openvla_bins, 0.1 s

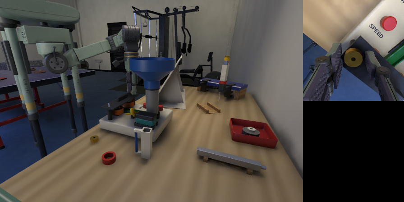R -90 -54 724, -1 94 34, 33 32 -89, 36. Base. Camera 313, 0 -94 -34

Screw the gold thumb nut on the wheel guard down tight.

128 128 128 128 88 114 77 128 128 128
